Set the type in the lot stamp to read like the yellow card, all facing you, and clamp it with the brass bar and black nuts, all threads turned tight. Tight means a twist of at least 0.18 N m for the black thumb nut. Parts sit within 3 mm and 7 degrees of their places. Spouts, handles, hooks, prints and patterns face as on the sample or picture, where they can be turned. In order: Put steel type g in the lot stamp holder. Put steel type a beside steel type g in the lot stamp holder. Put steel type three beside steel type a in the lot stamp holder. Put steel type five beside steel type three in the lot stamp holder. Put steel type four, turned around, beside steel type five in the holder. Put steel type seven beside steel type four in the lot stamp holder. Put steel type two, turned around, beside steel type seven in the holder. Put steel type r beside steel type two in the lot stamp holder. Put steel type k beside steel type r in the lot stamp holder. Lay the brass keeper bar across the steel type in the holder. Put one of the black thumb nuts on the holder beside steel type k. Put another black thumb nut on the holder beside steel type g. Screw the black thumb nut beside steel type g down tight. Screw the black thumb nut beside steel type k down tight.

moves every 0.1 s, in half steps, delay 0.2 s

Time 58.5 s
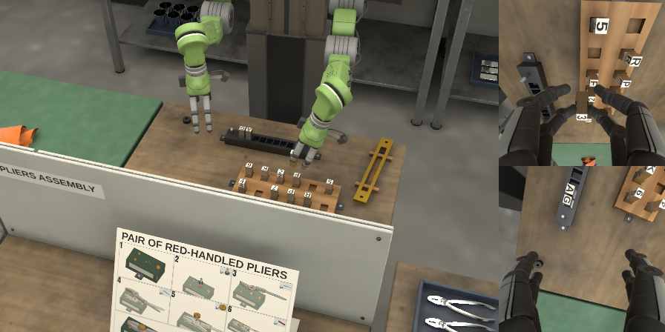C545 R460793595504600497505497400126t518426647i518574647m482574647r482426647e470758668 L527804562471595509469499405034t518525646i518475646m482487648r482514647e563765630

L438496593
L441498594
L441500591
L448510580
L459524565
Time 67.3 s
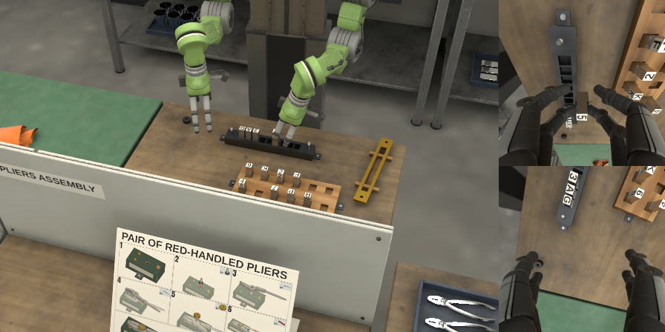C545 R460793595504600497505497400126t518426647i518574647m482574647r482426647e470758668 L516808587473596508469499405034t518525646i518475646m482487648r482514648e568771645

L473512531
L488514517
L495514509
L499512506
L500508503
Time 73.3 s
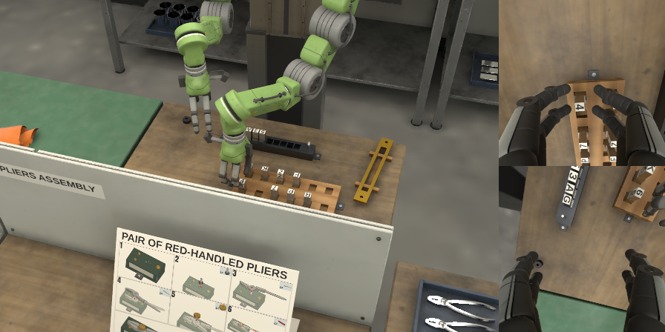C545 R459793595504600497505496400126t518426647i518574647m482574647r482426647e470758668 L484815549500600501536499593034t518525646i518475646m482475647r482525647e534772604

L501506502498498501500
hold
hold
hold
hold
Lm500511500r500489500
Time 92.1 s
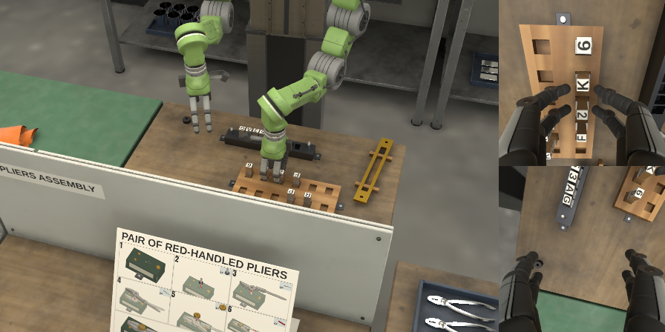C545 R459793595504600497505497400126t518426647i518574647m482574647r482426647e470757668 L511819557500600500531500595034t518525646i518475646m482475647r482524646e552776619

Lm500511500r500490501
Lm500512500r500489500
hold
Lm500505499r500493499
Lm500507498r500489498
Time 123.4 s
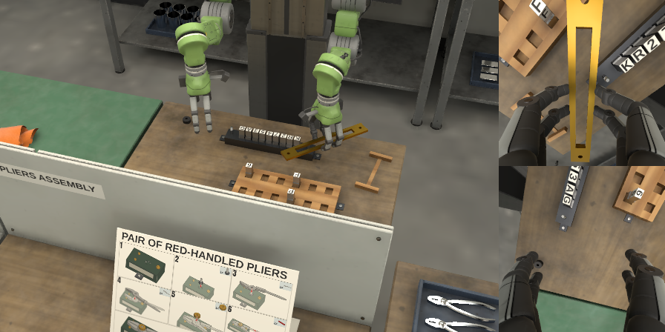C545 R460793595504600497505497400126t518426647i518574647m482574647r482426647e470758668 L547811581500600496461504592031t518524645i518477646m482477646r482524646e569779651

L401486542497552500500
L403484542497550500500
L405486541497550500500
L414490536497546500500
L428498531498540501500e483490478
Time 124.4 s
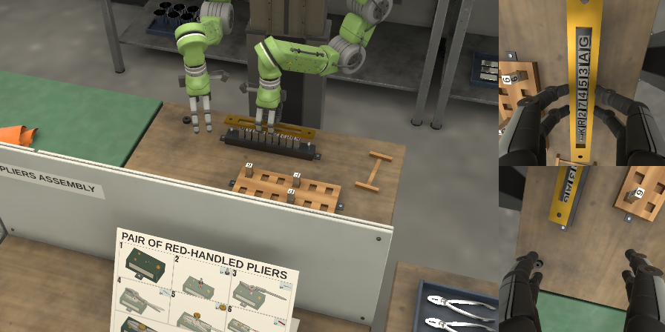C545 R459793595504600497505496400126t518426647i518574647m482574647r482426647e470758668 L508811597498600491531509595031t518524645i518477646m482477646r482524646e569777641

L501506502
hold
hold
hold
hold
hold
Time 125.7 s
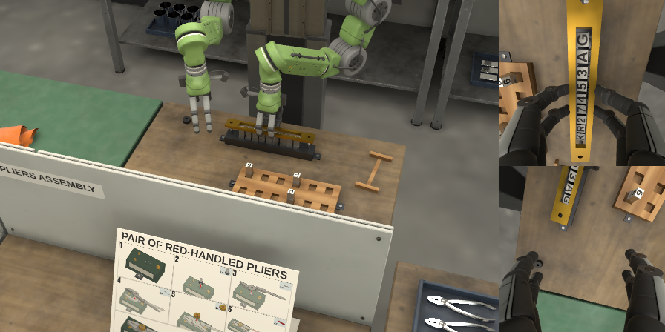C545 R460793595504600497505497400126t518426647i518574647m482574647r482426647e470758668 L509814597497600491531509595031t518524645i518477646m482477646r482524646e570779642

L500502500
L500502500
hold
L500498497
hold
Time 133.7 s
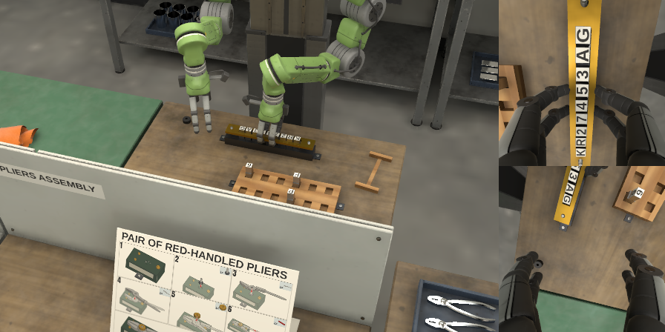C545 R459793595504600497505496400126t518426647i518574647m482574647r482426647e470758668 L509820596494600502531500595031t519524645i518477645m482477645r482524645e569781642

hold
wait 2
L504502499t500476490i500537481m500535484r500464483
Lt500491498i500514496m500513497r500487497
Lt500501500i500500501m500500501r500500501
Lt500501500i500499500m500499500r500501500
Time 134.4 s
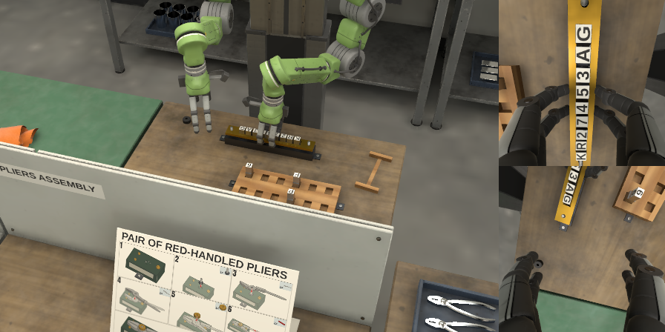C545 R459793595504600497505496400126t518426647i518574647m482574647r482426647e470758668 L509821596493600502531500595031t519524645i518477645m482477645r482524646e569782642

Lt500501499i500499499m500499499r500501499
Lt500501499i500499499m500499499r500501499
Lt500505500i500494500m500494500r500505500
Lt500507501i500493501m500492501r500506501
Lt500505501m500494501
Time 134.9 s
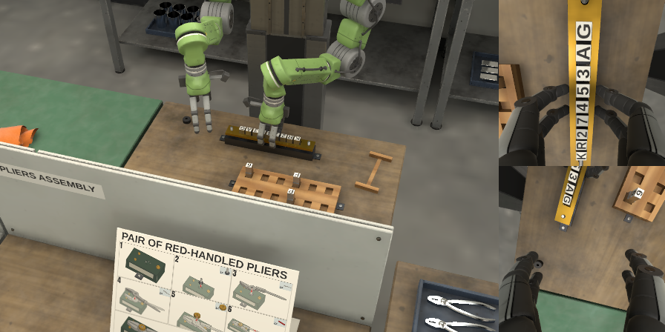C545 R460793595504600497505496400126t518426647i518574647m482574647r482426647e470758668 L509821596493600502531500595038t519527645i518474646m482474646r482527646e569782642

Lt500502501
hold
hold
L502478499i500501500m500501500r500499500
L506456495500504500500t500492498i500512497m500512497r500487497
L524448476497520500500t500498500i500502500m500502500r500498500
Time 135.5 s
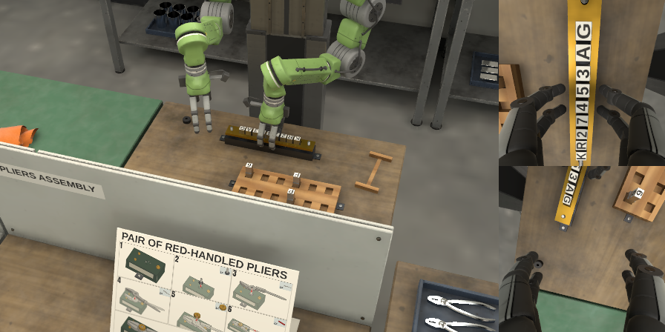C545 R460793595504600497505496400126t518426647i518574647m482574647r482426647e470758668 L509821596493600502531500595050t519533647i518467647m482467647r482533647e569782642

L543454454497536500500t500493499i500510498m500510498r500490498
L559466436497548500500t500502501i500496501m500496501r500504501
L569482426496556498500
L573490421496562498500
L573492421494562499500m500498501
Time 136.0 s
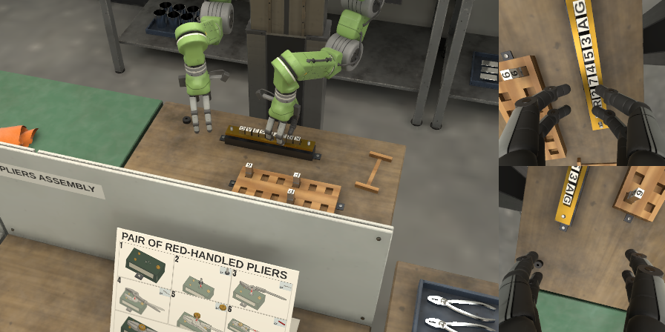C545 R460793595504600497505496400126t518426647i518574647m482574647r482426647e470758668 L519810585493600503556502583039t519528646i518474646m482474646r482526646e567775641

L573490421493562498500
L573490421493562498500
L573490421496562498500
L573490421496560498500
L573490421495562496500
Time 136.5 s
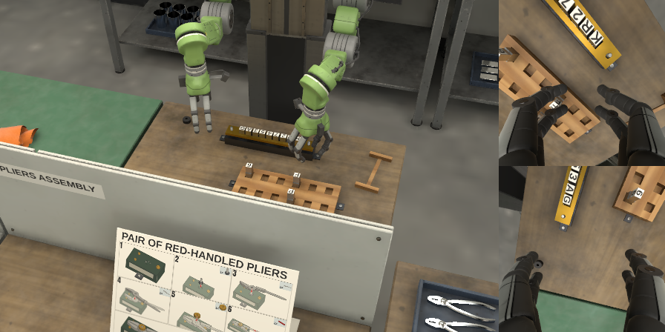C545 R460793595504600497505496400126t518426647i518574647m482574647r482426647e470758668 L538808564495600502592504540044t519530647i518470646m482470647r482529646e564768634

L573490421493562498500
L572490419496562498500
L572490419496560498500
L572490419496562498500
L573490421496562498500
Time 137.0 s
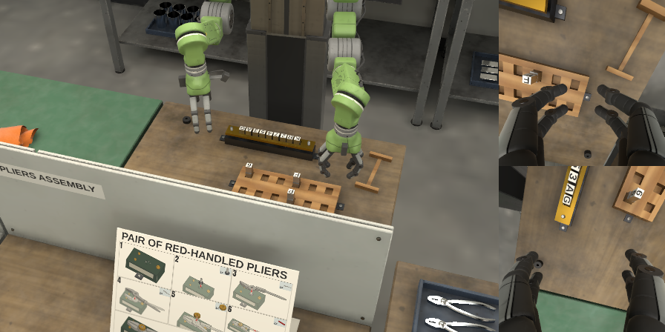C545 R460793595504600497505496400126t518426647i518574647m482574647r482426647e470758668 L557805543496600502599504486044t519530647i518470646m482470647r482529646e564761618

L571488422495562496500
L571488422493562498500
Re500502500 L572488419494562499500e528450425
L572490419496560498500
L570488418496562498500
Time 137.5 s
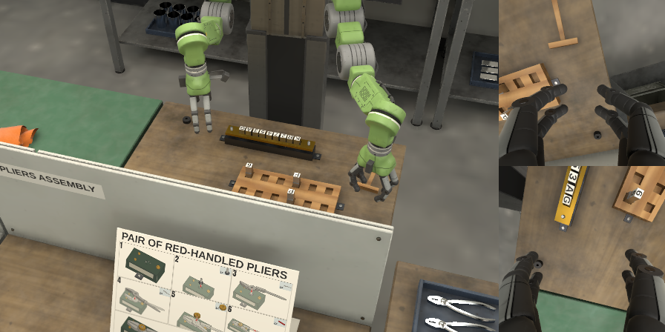C545 R460793595504600497505496400126t518426647i518574647m482574647r482426647e470758668 L576803522498600501576502436044t519530647i518470646m482470647r482529646e569753599

L570490421496562498500
L564488425496556498500
L555494434496550498500e530466434
L535506457496536498500e520486457
Re500500497 L515520481496520498500e507504479
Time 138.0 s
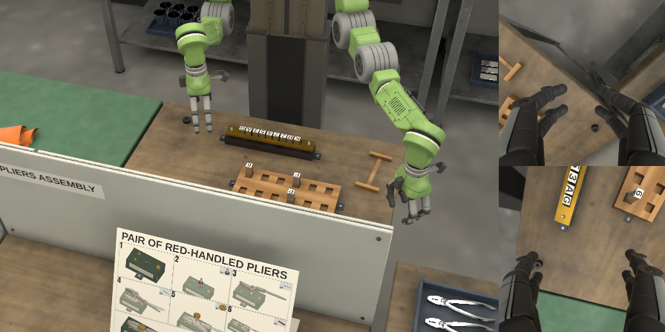C545 R460793595504600497505496400126t518426647i518574647m482574647r482426647e470758668 L594801502499600502533502406044t519530647i518470646m482470647r482529646e578739578

L502520493496508498500
L499516498
L498510501
L497508502
hold
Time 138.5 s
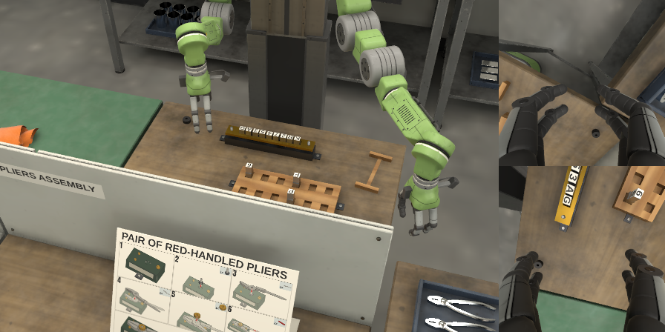C545 R460793595504600497505497400126t518426647i518574647m482574647r482426647e470758668 L598805497500600500520500402044t519530647i518470646m482470647r482529646e581738573

hold
hold
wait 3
L497496502
hold
hold
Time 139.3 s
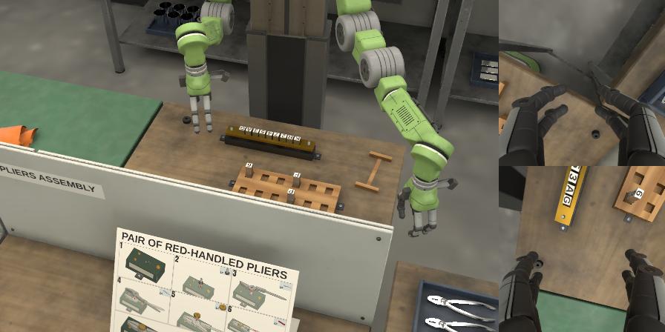C545 R460793595504600497505497400126t518426647i518574647m482574647r482426647e470759668 L598806497500600500520500402044t519530647i518470646m482470647r482529646e581739573

L498498504
hold
B500500499
B502503489
B504508473
B507513454
B509516442
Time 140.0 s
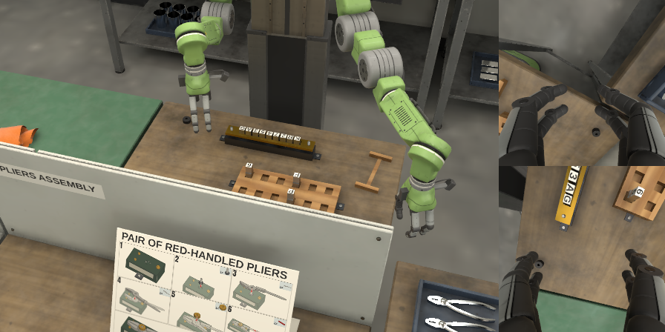C545 R459793596504600497503496400126t518426647i518574647m482574647r482426647e471759668 L595806496500600499518500402044t519530647i518470646m482470647r482529646e580739572

B510517438
B509516442
B507513452
B504508469
hold
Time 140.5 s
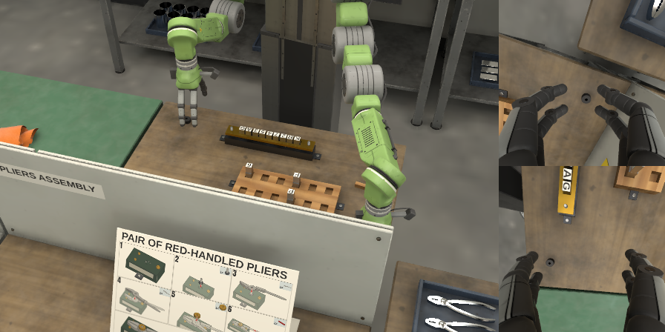C545 R452793603503600496483497402126t518426647i518574647m482574647r482426647e477759671 L565807477500600500498500400044t519530647i518470646m482470647r482529646e566739556

hold
hold
hold
hold
L501520502500488500500
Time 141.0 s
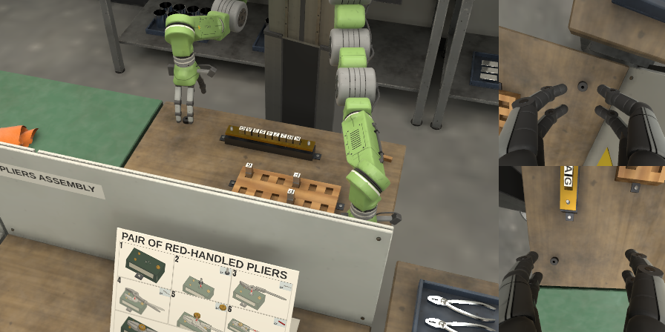C545 R450793605503600496479496402126t518426647i518574647m482574647r482426647e480759673 L559806476500600500495500400044t519530647i518470646m482470647r482529646e562739553

L501536504500476500500
L502544509500472500500
L502540509500474500500
L499532508500480500500
L498520504500486500500
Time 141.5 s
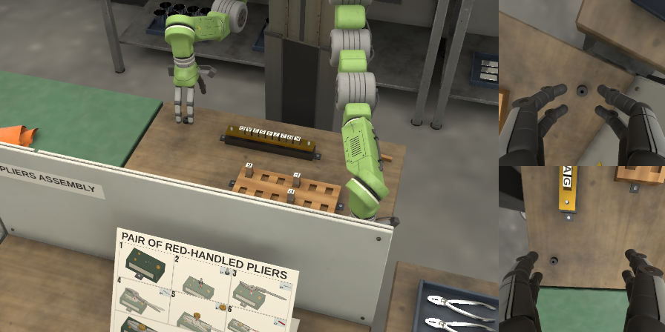C545 R451793605503600496479497402126t518426647i518574647m482574647r482426647e479759673 L559814476500600500510500401044t519530647i518470646m482470647r482529646e562742553

L500510503500492500500
L500504503499494498500
L501498502
hold
L500496503
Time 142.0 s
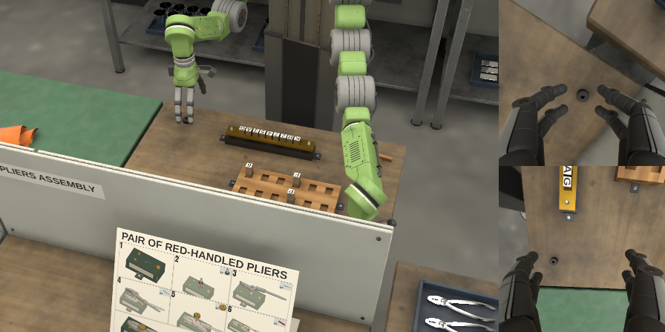C545 R451793605503600496479497402126t518426647i518574647m482574647r482426647e479759673 L559818476500600500521500402044t519530647i518470646m482470647r482529646e562745553

hold
L500500503
L503512500
L504524499
L504534499
L503538500
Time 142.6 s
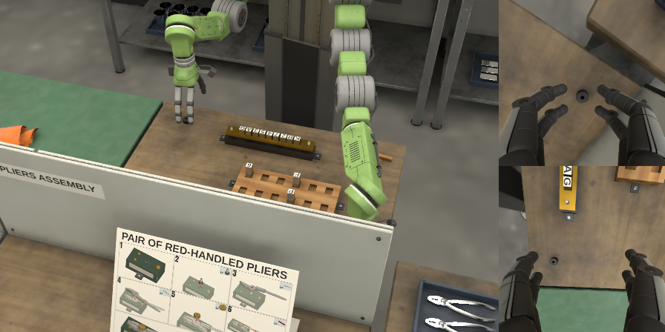C545 R451793605503600496479497402126t518426647i518574647m482574647r482426647e479759673 L559819476500600500521500402044t519530647i518470646m482470647r482529646e562745553

L501536502
L500526503
L500512503498500501500
hold
hold
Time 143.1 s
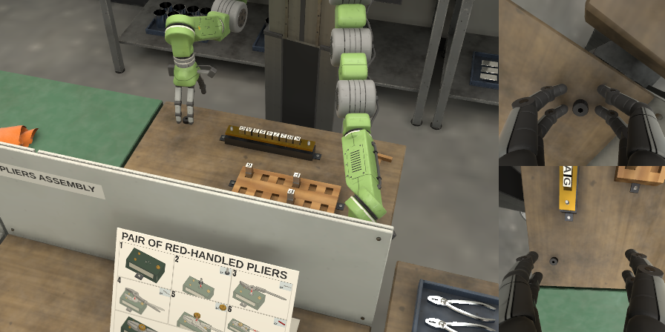C545 R451793605503600496479497402126t518426647i518574647m482574647r482426647e479759673 L560828476500600500521500402044t519530647i518470646m482470647r482529646e562747551

hold
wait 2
Lm500504500r500488500
Lm500512500
Lr500489500
hold
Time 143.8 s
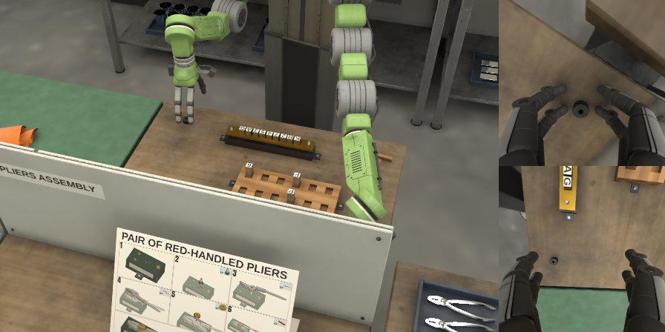C545 R451793605503600496479497402126t518426647i518574647m482574647r482426647e479759673 L560829476500600500521500402044t519530647i518470646m482471647r482527647e562747551

Lm500504500r500496500
Lr500494499
Lr500492499
Lr500491498
Lr500490497
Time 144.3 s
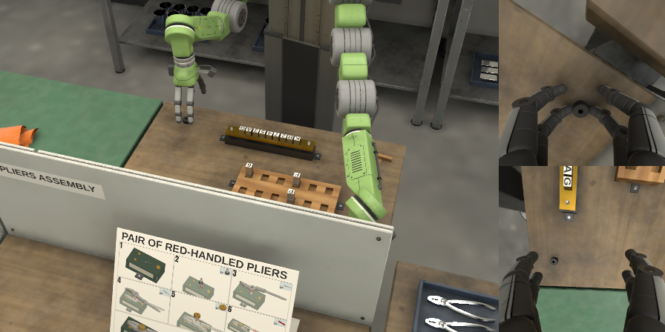C545 R450793605503600496479497402126t518426647i518574647m482574647r482426647e479759672 L560829476500600500521500402044t519530647i518470646m482478647r482518647e562747551

Lr500490496
Lr500490495
hold
R498500501500498500500t500503500i500498500m500498500r500502500 L500496503
R496500495500484500500t500508500i500492500m500492500r500508500 L499476506r500492496
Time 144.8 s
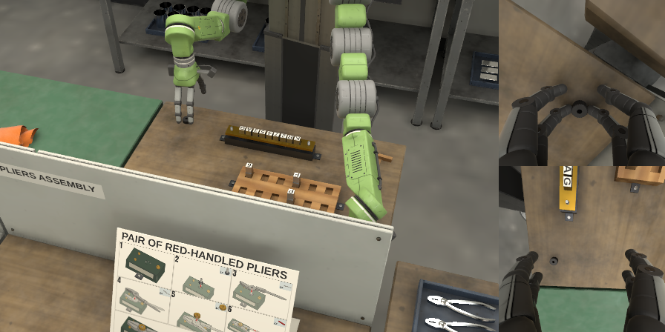C545 R451793605503600496479497402126t518426647i518574647m482574647r482426647e479759672 L560828476500600500521500402044t519530647i518470646m482477648r482516647e562747551

R492500486498468501500t500512500i500488500m500488500r500512500 L499450511499504498500r500494497
R487502477498452504500t500510500i500489500m500489500r500511500e486502473 L499434531494512499500e499530554
R484504469498440504500t500507500i500489500m500489500r500511500 L497430558490520500500
R481504466498430504500t500505500i500489500m500489500r500511500 L496432579486528498500
R479504466498426504500t500505500i500489500m500489500r500511500e482498461 L494432590483532498500e498524560
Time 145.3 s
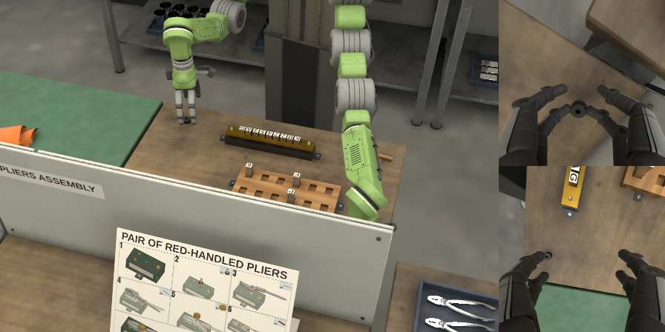C545 R449794602503600496501496400107t518438647i518562647m482562647r482438647e478758669 L560820478500600498517498401044t519530647i518470646m482475648r482514645e562750556

R474504467498422504500t500506500i500489500m500489500r500511500 L495432595485536497500
R473506468498422504500t500507500i500489500m500489500r500511500e481502462 L495434595482536496500e501514563
R470506475498422504500t500508500i500489500m500489500r500511500e481506466 L495440592484534495500
R468504479498422504500t500509500i500489500m500489500r500511500 L494446583484530495500
R465504487500420503500t500509500i500488500m500488500r500512500e484498477 L495470562489524496500
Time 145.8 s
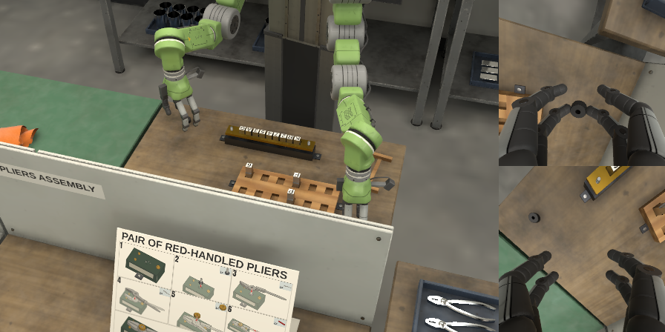C545 R443795592502600497563497423081t518448647i518545647m482545647r482455647e473757660 L559803500499599484488484402044t519530647i518470646m482475648r482514645e562759585

R462506494500422503500t500509500i500495500m500495500r500505500e485498481 L498500537495518496500
R458506497500422503500t500509500i500495500m500495500r500505500e486502485 L499518516498510497500
R457506503500420503500t500507499i500498499m500498499r500502499e486502488 L501520504
R453504511500420503500t500507499i500486497m500486497r500514497e487502493 L501514502e501492507
R449504519498422504500t500501500i500499500m500499500r500501500e486500495 L501508502501500502500
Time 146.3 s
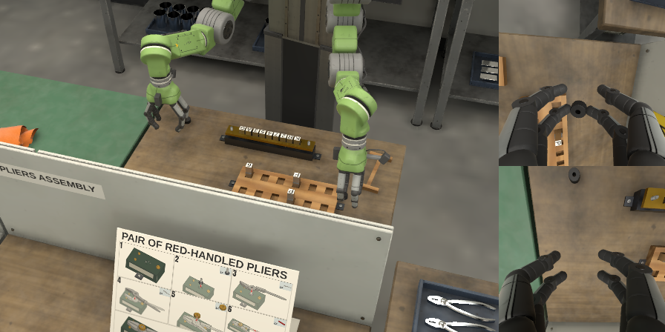C545 R432797589502600499600498491052t518463647i518532647m482532647r482468647e468757653 L558798513499596474469475408044t519530647i518470646m482475648r482514645e563764602

R447504526500422503500t500502500i500500501m500500501r500500501e486496498 L501504504e500496500
R443506531500420503500t500503500i500505501m500505501r500495501e484496499
R440504534500420503500e482498496
R440506537501422502500e480504497 L500498500
R441506535501426502500
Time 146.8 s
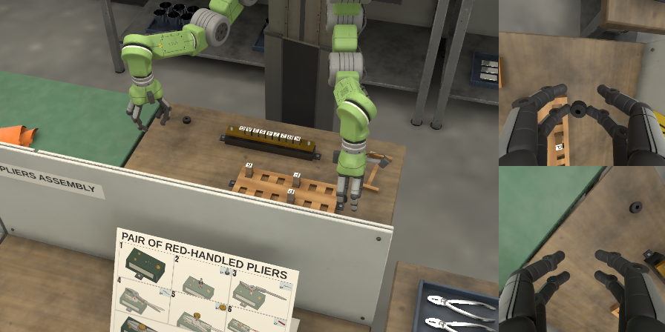C545 R419798593501600499585500553044t518468646i518528647m482528647r482472647e465756652 L558800513498597474469475408044t519530647i518470646m482475648r482514645e563762603

R444506536500430503500
R461512528500448503500
R479524519501468502500
R492526509501484502500
R498522504
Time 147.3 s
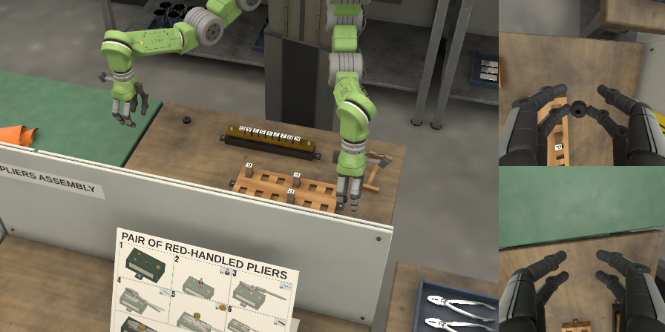C545 R405801602501600500538500593044t518470646i518530647m482530647r482470647e461756652 L558800513498597474469475408044t519530647i518470646m482475648r482514645e563763602

R500514500
R501508502
R501502502498500501500
hold
R501500502
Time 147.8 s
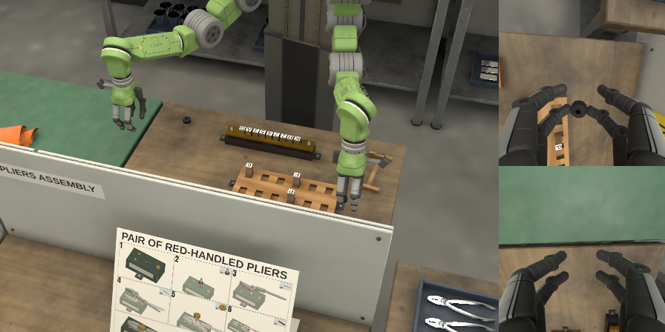C545 R404806603500600500531500595044t518470646i518530647m482530647r482470647e461758653 L558800513498597474469475408044t519530647i518470646m482475648r482514645e563763602

hold
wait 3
R502498503 L501500502
hold
hold
hold
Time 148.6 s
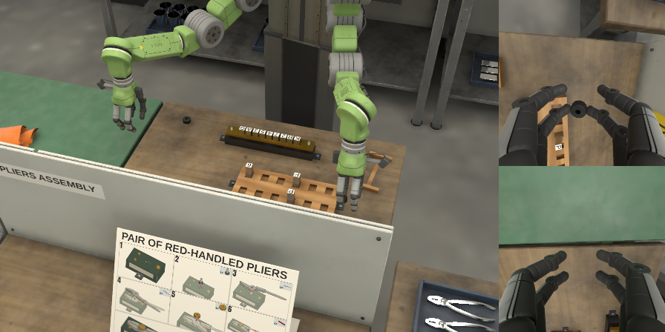C545 R404806603500600500531500595044t518470646i518530647m482530647r482470647e461758653 L558800513498597474469475408044t519530647i518470646m482475648r482514645e563763602

B498501500
B489504500
B475509500
B461514500
L513494510 B451518500
B445521500
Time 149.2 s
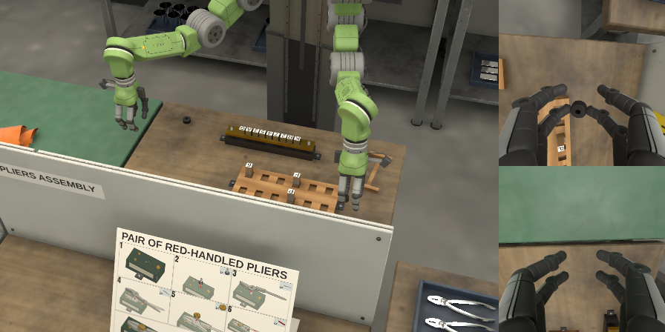C545 R408807607501600500531499595044t518470646i518530647m482530647r482470647e469758660 L562801516499597475469476408044t519530647i518470646m482475648r482514645e570763609

B444522500
B448520500
B455517500
B466512500
B480507500
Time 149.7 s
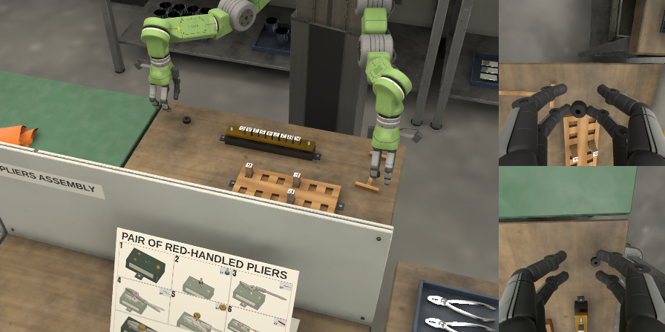C545 R431805626499600499531501595044t518470646i518530647m482530647r482470647e487758676 L585800536498597474469475408044t519530647i518470646m482475648r482514645e589763625

hold
hold
hold
hold
hold
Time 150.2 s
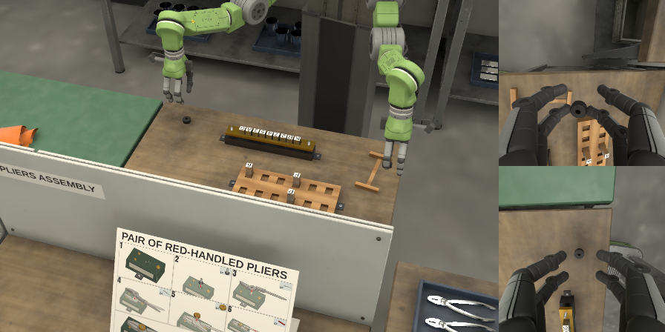C545 R438806633500600500531501595044t518470646i518530647m482530647r482470647e494758682 L592800543498597474469475408044t519530647i518470646m482475648r482514645e596763632

R506494508
hold
hold
hold
R499520498 L477500510504500499500
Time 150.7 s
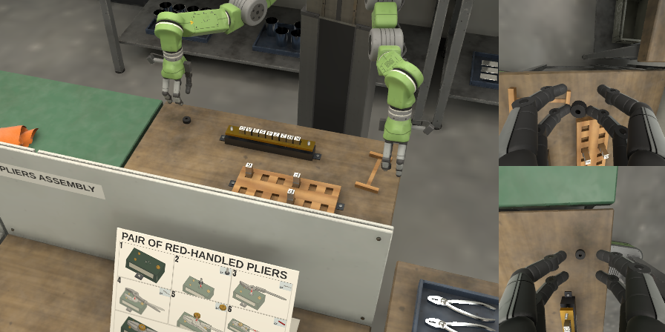C545 R438806633500600500531500595044t518470646i518530647m482530647r482470647e495758683 L592800542498597474469475408044t519530647i518470646m482475648r482514645e596763632

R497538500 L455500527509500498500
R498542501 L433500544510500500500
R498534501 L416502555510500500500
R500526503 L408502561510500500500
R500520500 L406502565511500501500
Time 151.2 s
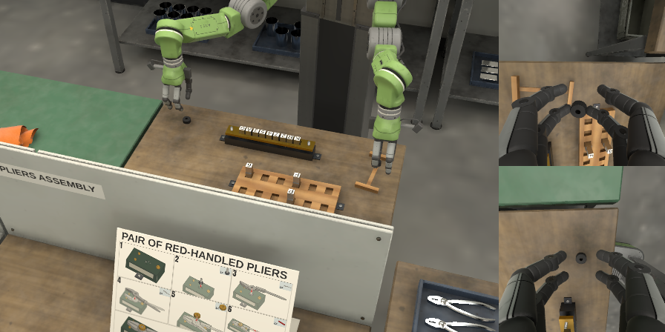C545 R437812632500600500531500595044t518470646i518530647m482530647r482470647e494761682 L583800547499598479469480407044t519530647i518470646m482475648r482514645e595762633

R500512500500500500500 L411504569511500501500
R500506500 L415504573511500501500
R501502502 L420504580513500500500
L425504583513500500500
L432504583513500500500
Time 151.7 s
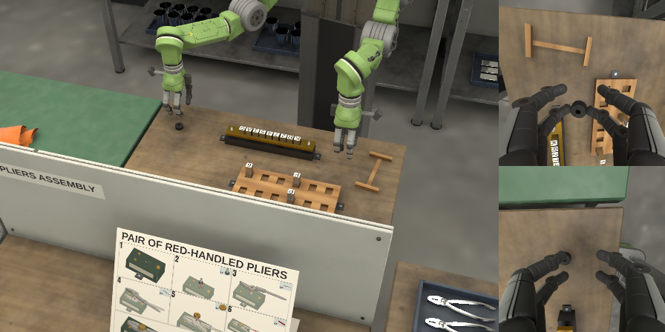C545 R437817632500600500531500595044t518470646i518530647m482530647r482470647e494763682 L560801565500599488469488406044t519530647i518470646m482475648r482514645e592762639

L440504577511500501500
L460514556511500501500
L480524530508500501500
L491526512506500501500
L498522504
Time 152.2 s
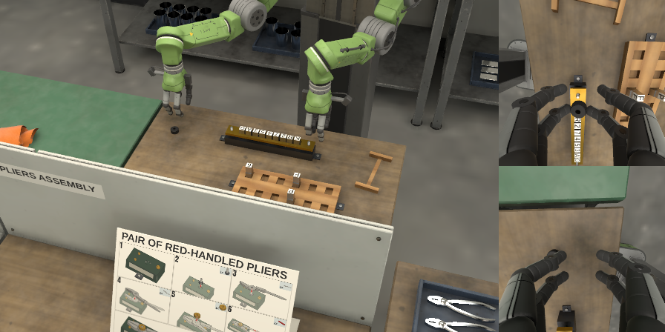C545 R437818632500600500531500595044t518470646i518530647m482530647r482470647e494763682 L543803584501600497469498405044t519530647i518470646m482475648r482514645e591762642

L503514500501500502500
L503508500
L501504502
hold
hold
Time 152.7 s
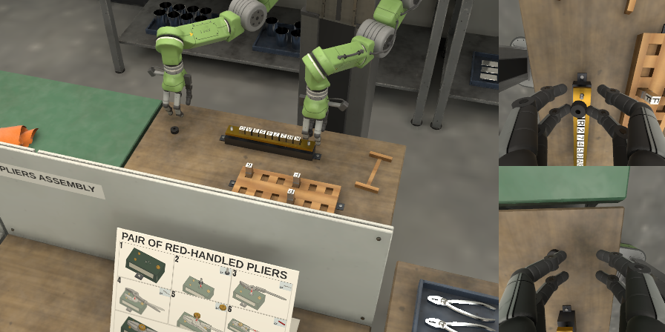C545 R437818632500600500531500595044t518470646i518530647m482530647r482470647e494763682 L542808586500600500469500405044t519530647i518470646m482475648r482514645e591764642

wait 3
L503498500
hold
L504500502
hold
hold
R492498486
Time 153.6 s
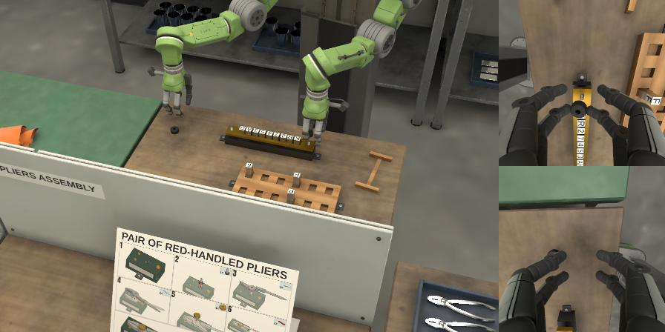C545 R437818632500600500531500595044t518470646i518530647m482530647r482470647e494763682 L542809586500600500469500405044t519530647i518470646m482475648r482514645e591764643

R482498471
R474498460 L500498500
R471498456
R476496463
R483496475
